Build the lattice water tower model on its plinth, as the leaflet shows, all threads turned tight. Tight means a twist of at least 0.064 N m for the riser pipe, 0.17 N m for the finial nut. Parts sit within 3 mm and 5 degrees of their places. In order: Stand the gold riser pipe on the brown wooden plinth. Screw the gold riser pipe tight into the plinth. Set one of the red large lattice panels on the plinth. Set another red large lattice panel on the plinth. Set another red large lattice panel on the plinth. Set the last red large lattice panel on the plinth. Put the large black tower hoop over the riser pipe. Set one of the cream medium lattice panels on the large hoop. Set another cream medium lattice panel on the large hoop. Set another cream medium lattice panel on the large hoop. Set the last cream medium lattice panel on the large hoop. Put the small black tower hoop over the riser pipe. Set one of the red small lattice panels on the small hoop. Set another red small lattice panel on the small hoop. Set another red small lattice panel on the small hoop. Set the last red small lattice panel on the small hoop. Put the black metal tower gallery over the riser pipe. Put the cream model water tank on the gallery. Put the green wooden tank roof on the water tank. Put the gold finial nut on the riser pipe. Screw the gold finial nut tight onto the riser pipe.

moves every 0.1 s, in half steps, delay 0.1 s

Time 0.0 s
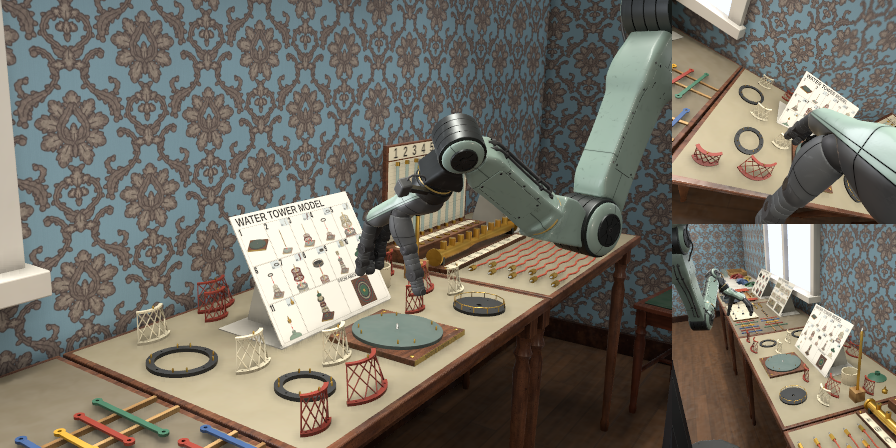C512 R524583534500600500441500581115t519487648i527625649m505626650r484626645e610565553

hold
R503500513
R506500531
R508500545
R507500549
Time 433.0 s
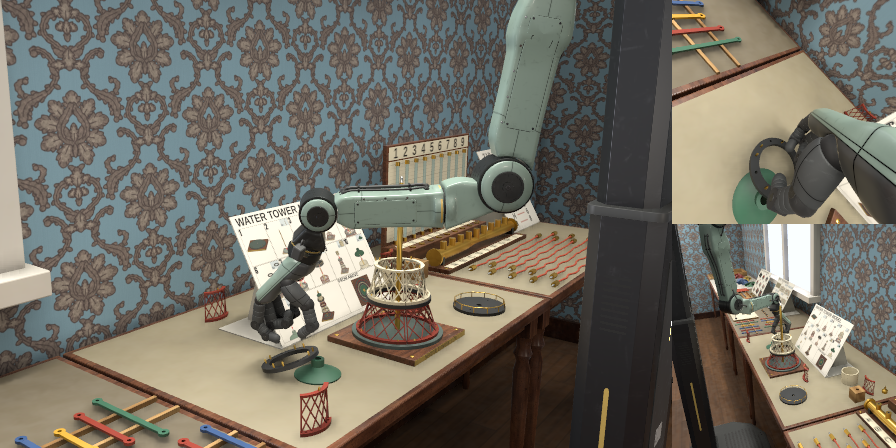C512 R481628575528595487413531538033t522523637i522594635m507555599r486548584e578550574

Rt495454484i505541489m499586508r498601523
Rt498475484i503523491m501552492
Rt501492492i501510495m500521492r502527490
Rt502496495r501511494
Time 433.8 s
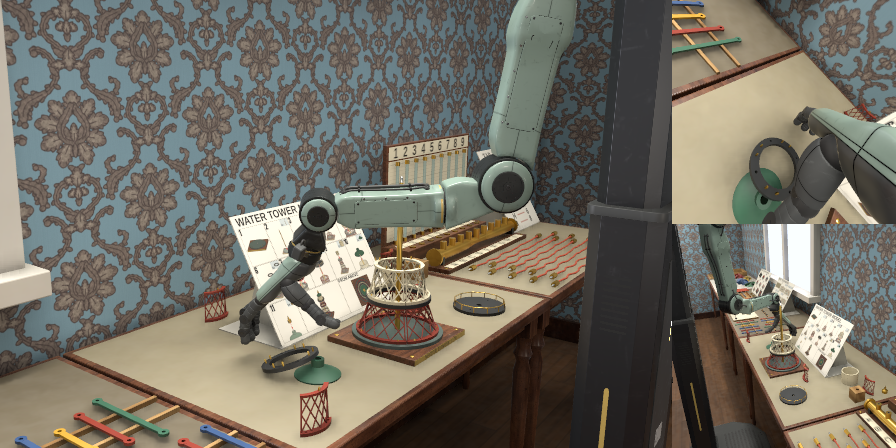C512 R481628575528595487413531538115t520456626i527655626m505656627r484656623e578550574

R499484502503514503500t500508509i500492508m500491508r500491509
R499484502506520502500t500511509i500490509m500490509r500490509
R499488502507526503500t500512509i500489509m500490509r500489509
R499492502507532503500t500511507i500489509m500489509r500489508
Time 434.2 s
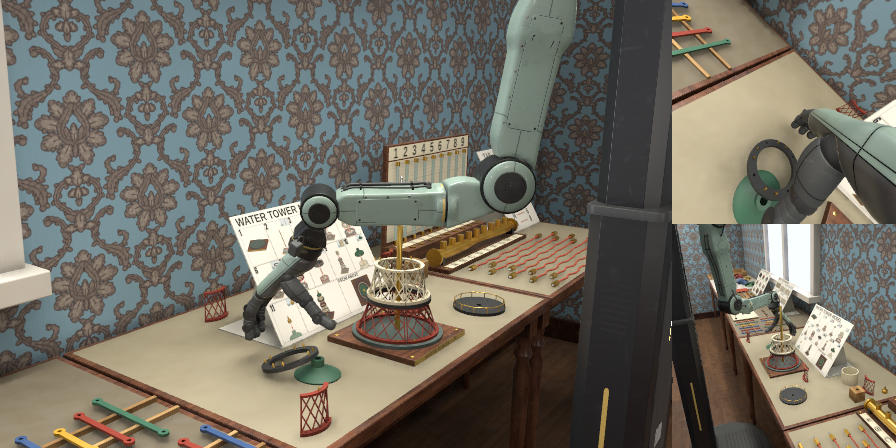C512 R480625575526596486416529545115t520463632i527649633m505649634r484649630e579550574

R499494502509534505500i500489508m500489508r500489508
R499496502509534505500i500494504m500495504r500494504
R500498503509534505500t500502501i500494503m500495503r500494503
R502498501509536505500t500502501i500496502m500496502
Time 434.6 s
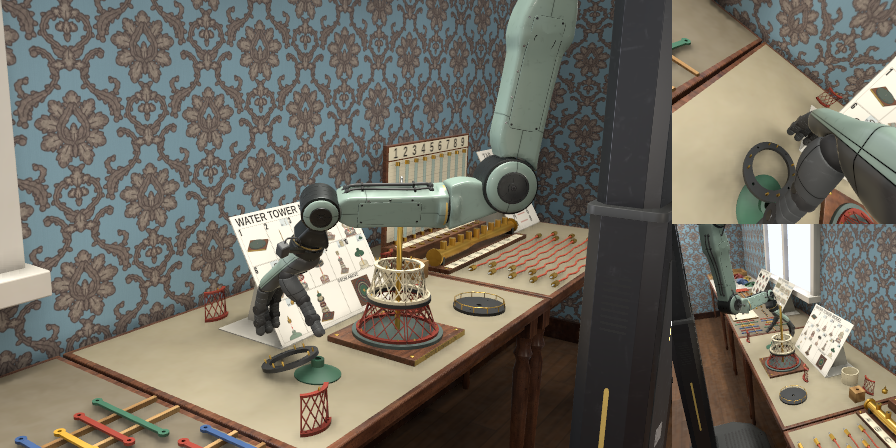C512 R480623576518597487431522569115t520476641i527634644m505635645r484634641e579550573

R500498500510536503500t500505503r500498501
R497500500510534503500t500501500i500497501m500497501
R497500500509534502500t500508502i500493503m500496501
R500500500509534502500t500502501i501500500m500501500
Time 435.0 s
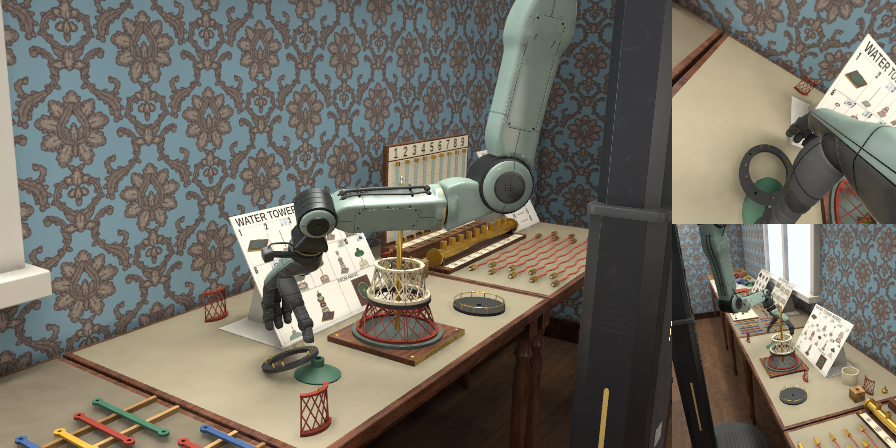C512 R480623576512599490452514587115t520480643i527630646m505631647r484632642e575549571

R498498499509536502500t500505502i500499500m500499500
R500500500509536502500t500496500i500504499m500502500
R497500500509534502500t500498500m500501500
R497502503507534501500
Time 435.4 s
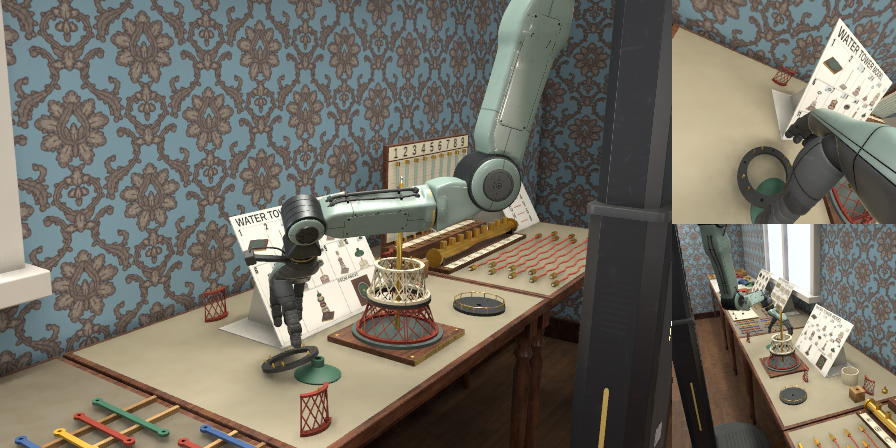C512 R479623576507600494478507597115t520484645i527629647m505630647r484632642e569548569

R496502502507536501500
R496506502506536499500
R495508503506534499500
R495510503506532499500
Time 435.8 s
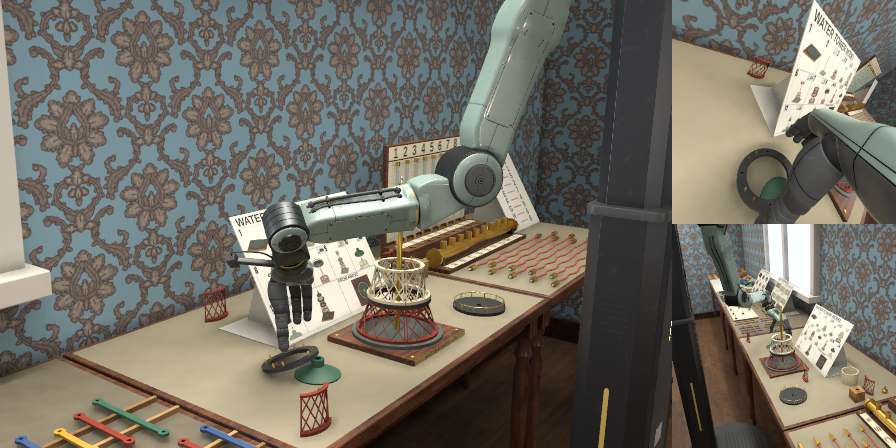C512 R478624577505600498506502600115t520482645i527631647m505631647r484632642e559545566

R497514503504528498500
R499516502501522498500
R499516502501514498500
R499508502500506500500
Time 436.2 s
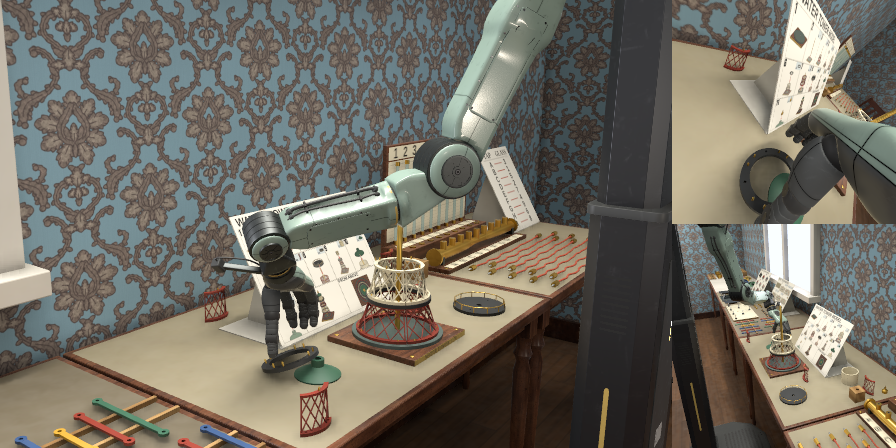C512 R478627578506600500527499596115t520482645i527631647m505631647r484632642e550541564

R500502500500502500500
hold
hold
R503514500
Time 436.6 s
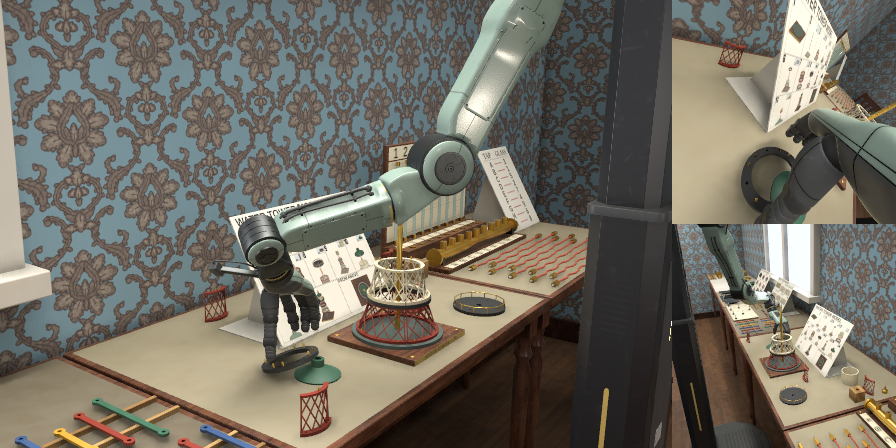C512 R478628578506600500530498595115t520482645i527631647m505631647r484632642e547540564

R506528499
R506532499499502502500
R506532499
R507530501
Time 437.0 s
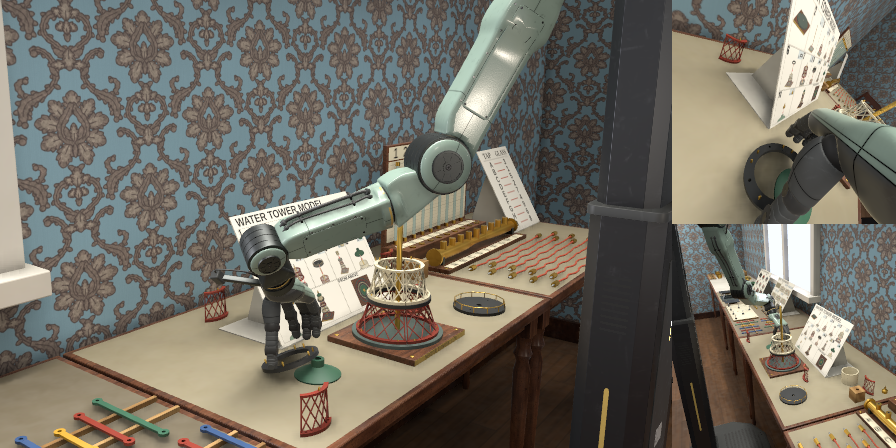C512 R478633578505600500531498595115t520482645i527631647m505631647r484632642e546540564

R506524499502502501500
R501512498
R501504498
hold
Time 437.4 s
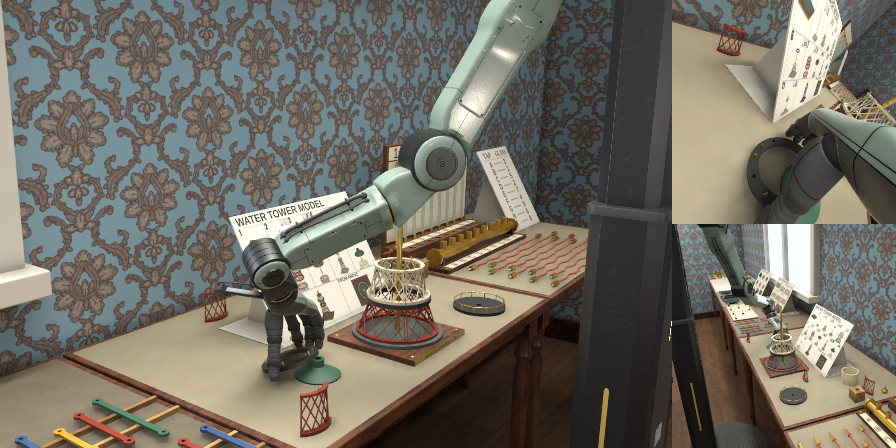C512 R480638577505600500532498595115t520482645i527631647m505631647r484632642e543538563

hold
Rt500502501i500495502m500498501r500499501
Rt500506503i500492503m500494502r500495503
Rt500509504i500490503m500491502r500492503
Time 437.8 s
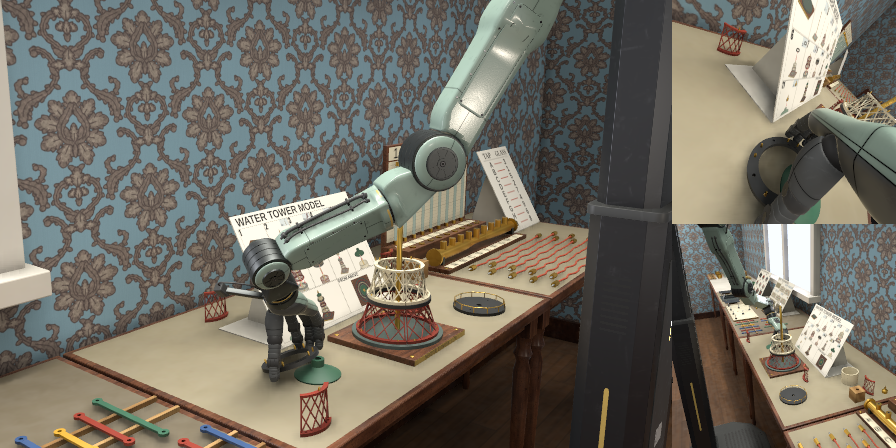C512 R480638577505600500532498595115t520483645i527628648m505630648r484631643e544538563

Rt500511503i500490502m500490502r500490502
Ri500491501m500490501r500489500
Rt500498499i500499500m500490500r500489500
Rt500498500i500498501m500501500r500495500
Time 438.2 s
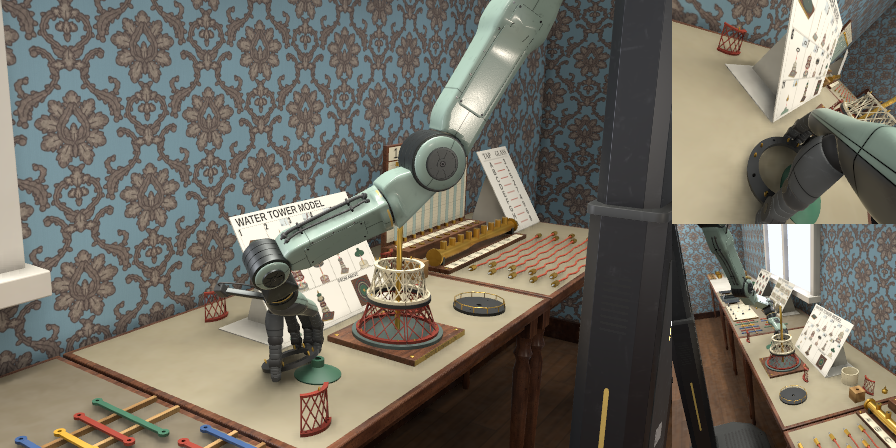C512 R480639577505600500532498595111t520489648i527620649m505618650r484618645e544538563

Rt500505502i500496501
R500498500t500513503i500493501m500502500
Rt500515503i500493501m500497500
Ri499492502m500496500r500499500
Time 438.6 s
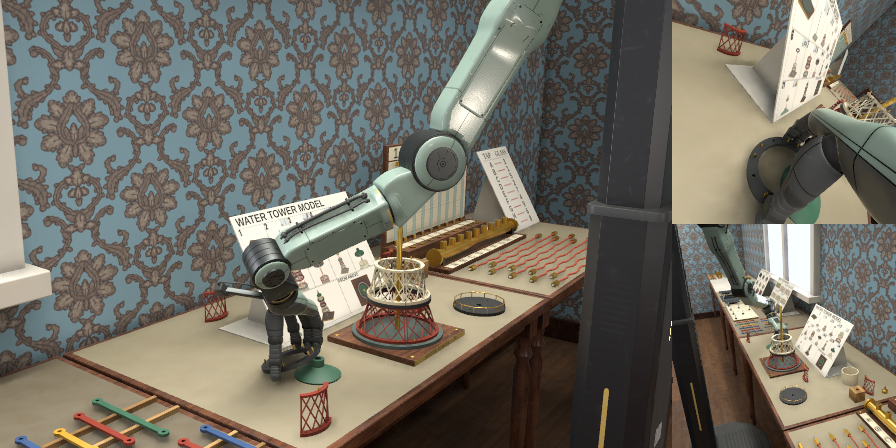C512 R480638577505600500532498595111t520489648i528620649m505619650r484615645e544538563

Rt500513503i499487502m500493500r500496500
hold
Rt500513503
hold
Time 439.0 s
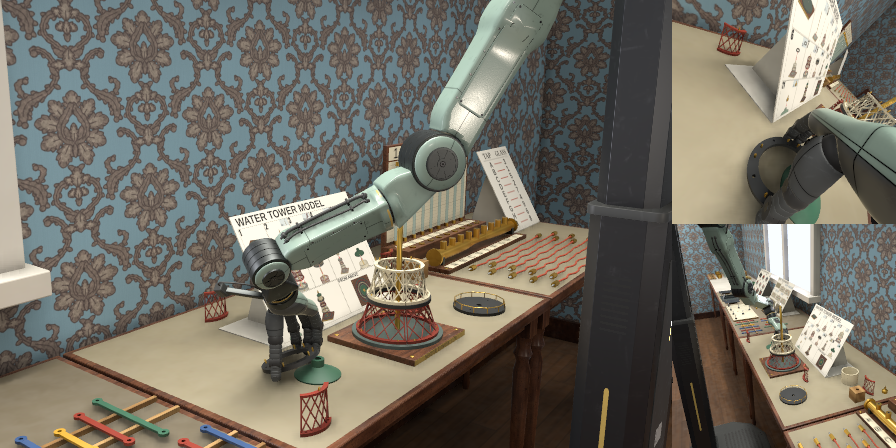C512 R480638577505600500532498595110t520488648i527618650m505616650r484611645e544538563

Ri499490501m500497500
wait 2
Rt501520504i499487502m501495500
R500498500t501521504
R500496500
R500492500t500520504i499486502
R500488500
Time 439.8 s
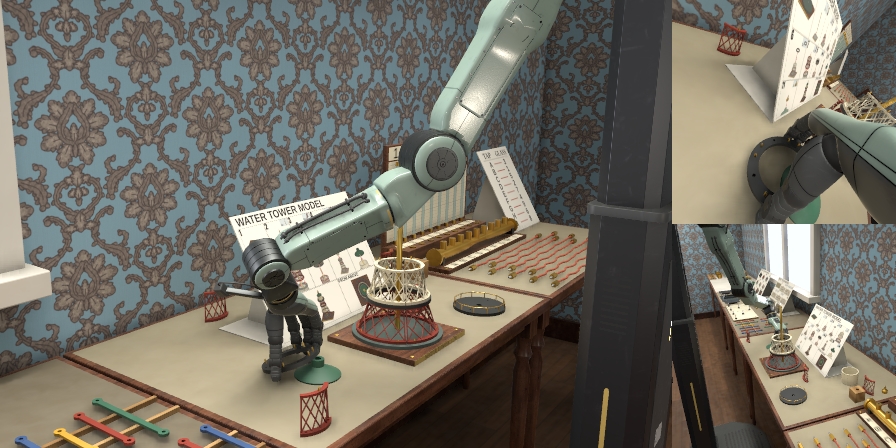C512 R480638577505600500532498595109t520490648i527619649m505617650r484611645e544538563

R500488500
hold
R497494500
hold
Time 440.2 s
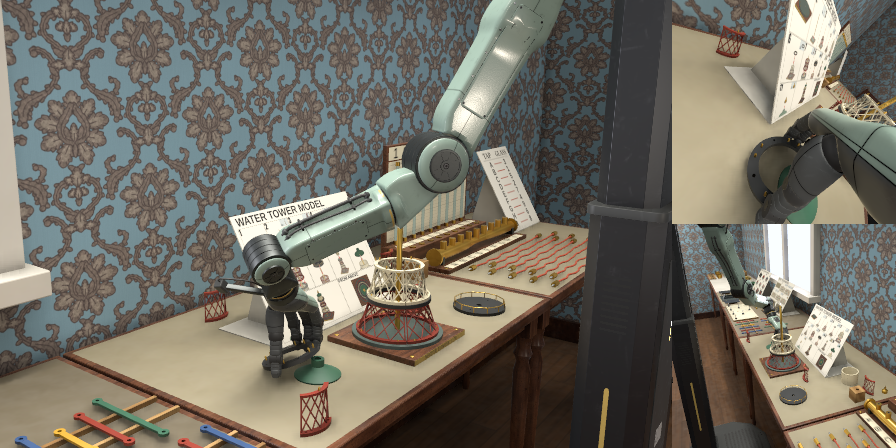C512 R480637577505600500532498595109t520489648i527619649m505617650r484611645e545539563

hold
R503502500
R501506498
R500508500
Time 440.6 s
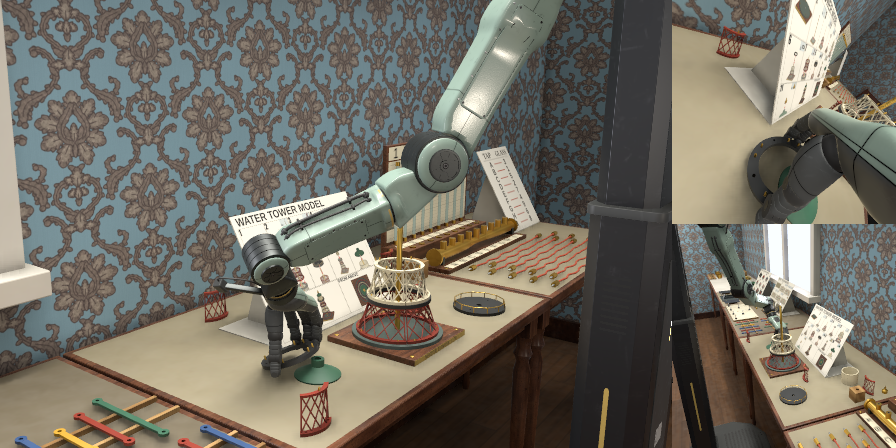C512 R479636577505600500532498595109t520489648i527619649m505617650r484611645e545539563

R499506502
hold
hold
hold
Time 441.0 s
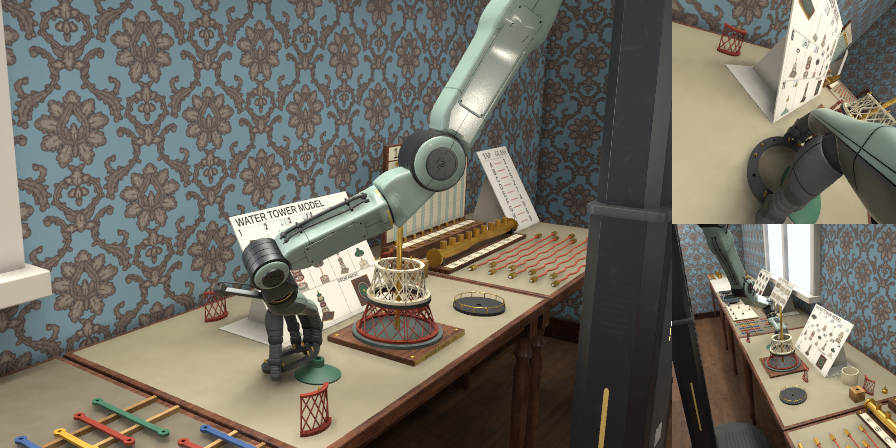C512 R479638578505600500532498595109t520489648i527619649m505617650r484611645e544538563

hold
hold
R500500500t500510502i499493501m500497500
Rt501500500i500499500m500499500
Rt500499500i500501500m500501500r500501500
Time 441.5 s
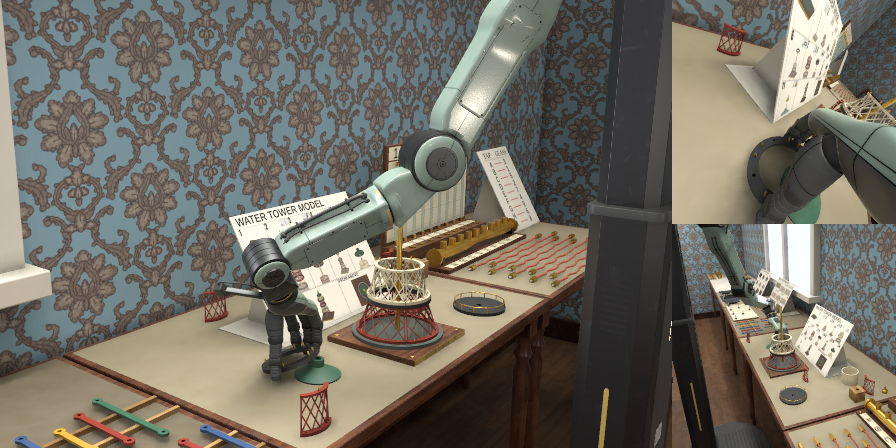C512 R479638578505600500532498595109t520489648i527619649m505617650r484611645e544538563

hold
R501500498t499500499i500501500m500502500r500502500
Rt500499499i500501500r500502500
Rt500495496i500505500m500505500r500506500
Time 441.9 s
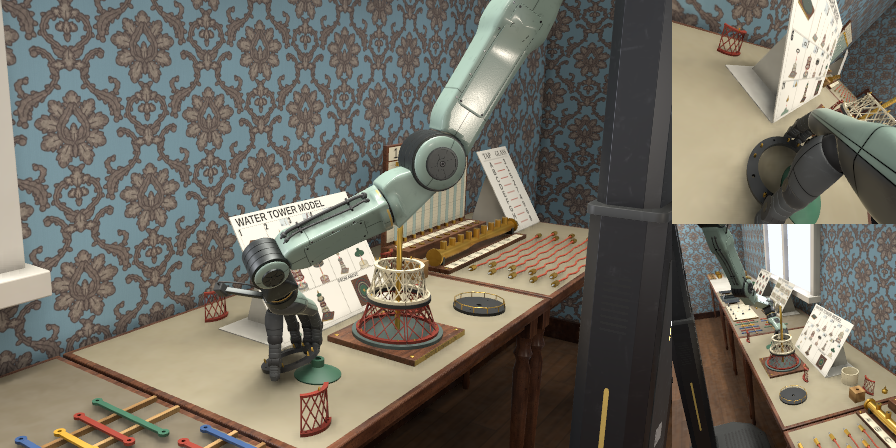C512 R479638577505600500532498595113t520487648i528621649m505618650r484612645e543538563

Rt500494497i500502501m500508500r500509500
Ri500505499m500508499r500510500
Rt499499500i500502499r500511499
hold
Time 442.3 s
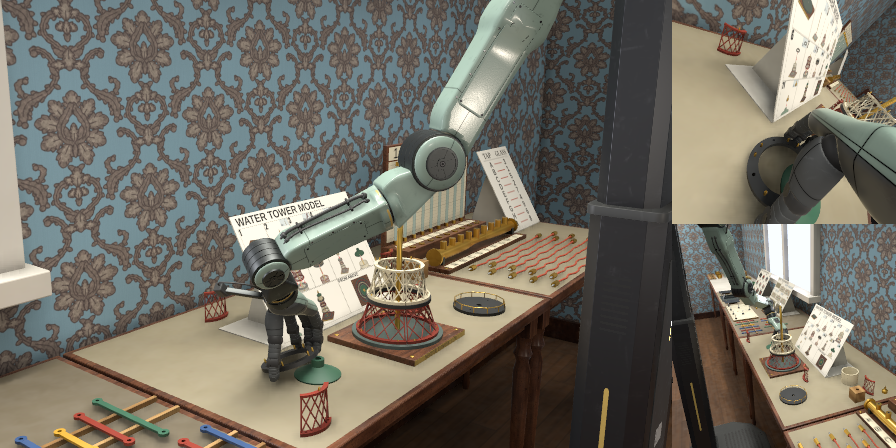C512 R479638577505600500532498595115t520482644i528626649m505626650r484621646e543538563

Rt500502502
Rt500502502
hold
hold
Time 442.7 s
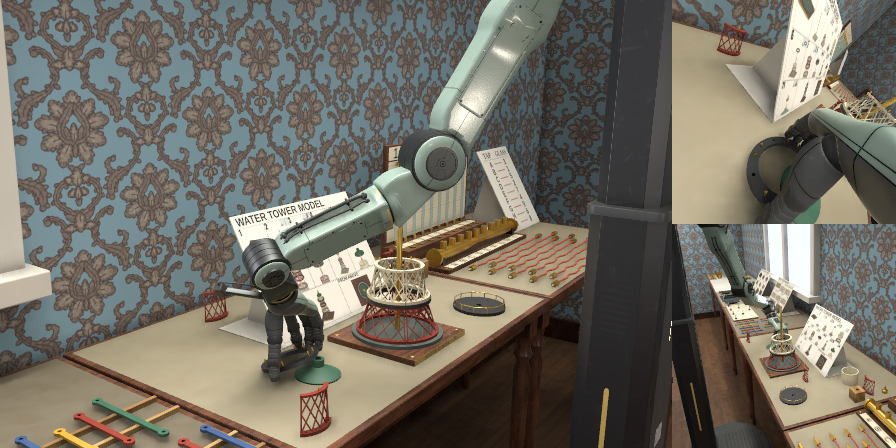C512 R480638577505600500532498595115t519483646i528628648m505628649r484629645e543538563

Rt500501500
R500502500503500500500
R500504500504500498500
R498502499
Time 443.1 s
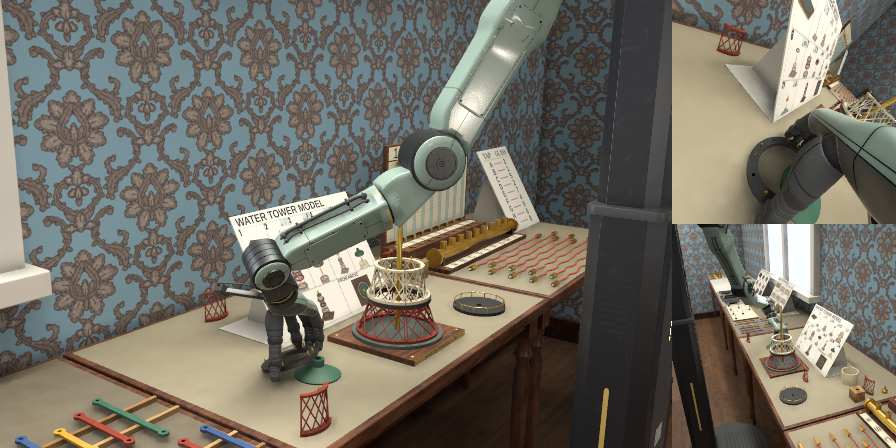C512 R480639577505600501532497595115t519485647i528628648m505628649r484629645e543538563

hold
hold
hold
hold
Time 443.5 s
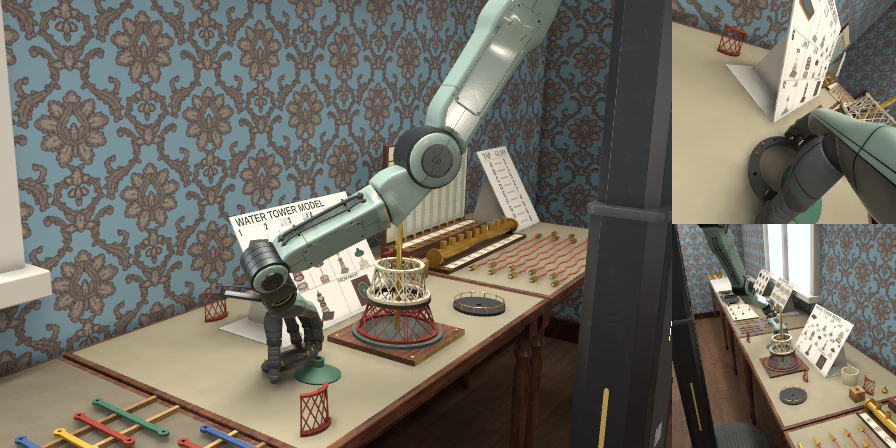C512 R479639577506600502532496595115t519485646i528628648m505628649r484629645e541537562

Rt500502501i500498501m500498501r500497501
Rt500505502i500495502m500494501r500493501
Rt500508502i500491502m500491501r500490501
Rt500510501i500490501m500490500r500490500
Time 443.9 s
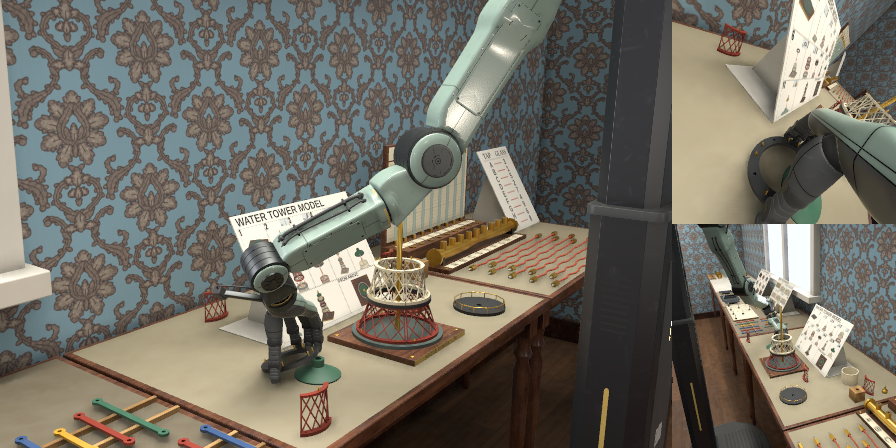C512 R479639577506600502532496595115t520487647i528625649m505624650r484623646e541537562

Rt500499499i500503499m500490500r500490500
Rt500500501i499498501m500497500r500496500
Rt500509503i499489501m501496500r500496500
Rt500520505i499483502m501496500
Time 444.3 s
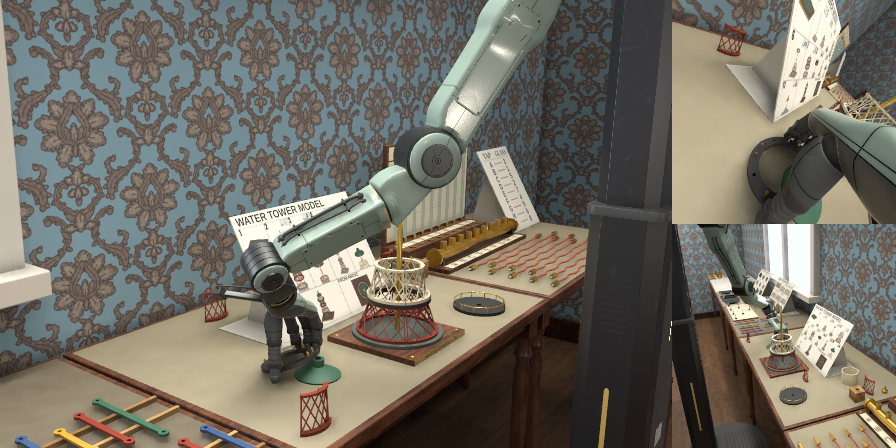C512 R479639577506600502532496595113t520487647i527622650m505617650r484613646e541537562

Rt500526505i500485501m500494500
hold
Rt500523504m500494500
Ri499484503
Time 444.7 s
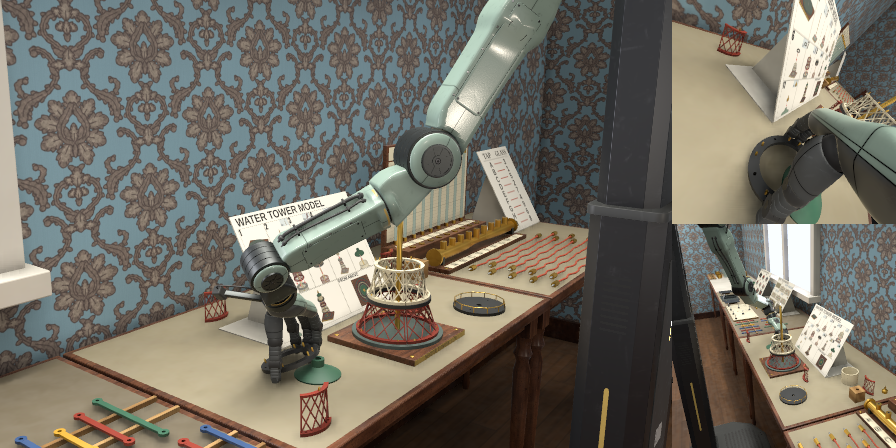C512 R479639577506600502532496595109t520491649i528620649m505617650r484611646e541537562

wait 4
R502500501
hold
hold
hold
R500496500
R500494500
R500492500
R500490500
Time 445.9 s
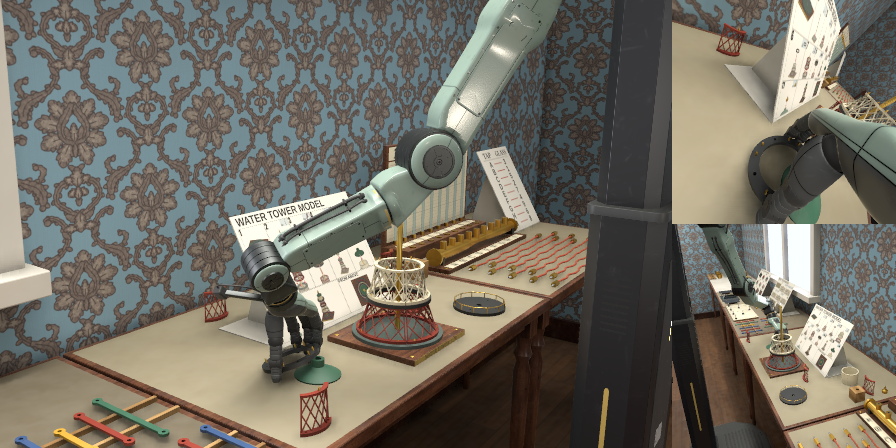C512 R480639577506600502532496595109t520491649i528620649m505617650r484611646e542537562

R500490500
R499490502
R500492500t501521504m501493501
hold
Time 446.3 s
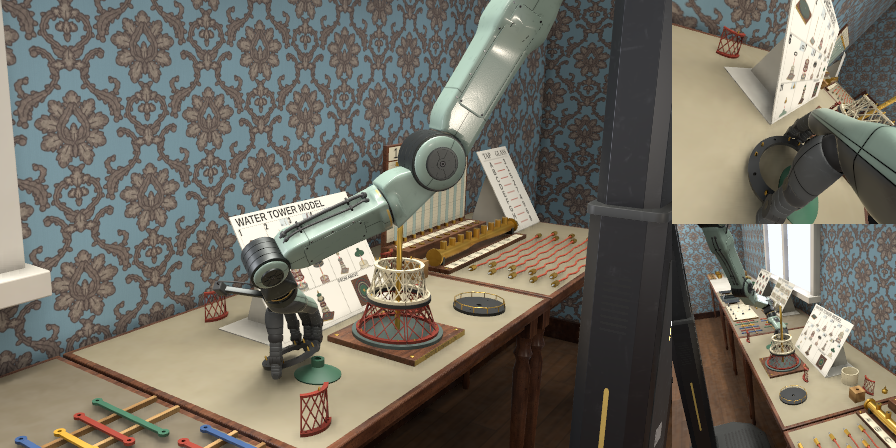C512 R480637578506600502532496595109t520491649i528620649m505617650r484611646e544538563

hold
hold
R500494500
R500490500
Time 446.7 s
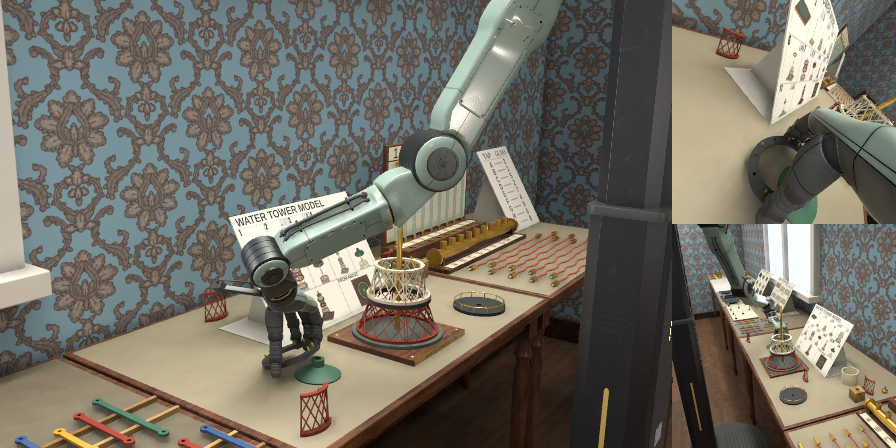C512 R480637577506600502532496595109t520490648i528620649m505617650r484611646e544538563

R500490500
R500490500
R500488500
R500488500
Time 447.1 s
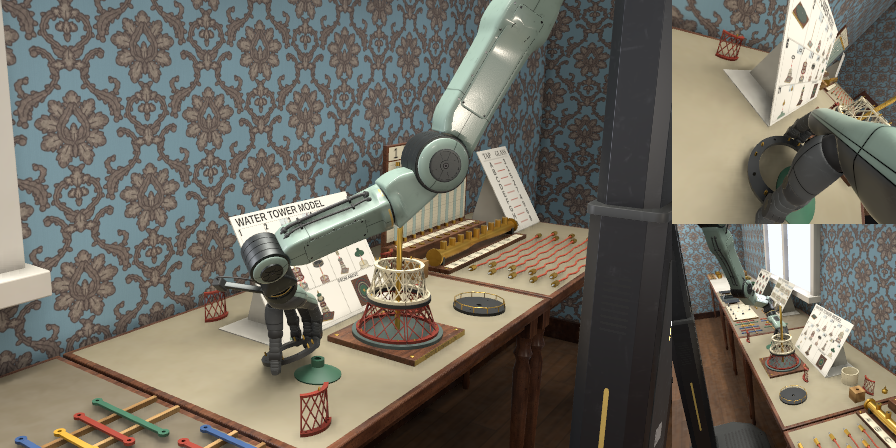C512 R480635577506600502532496595109t520490648i528620649m505616650r484611646e545539563

R500488500
R502490501
R500488500
R500488500501500498500
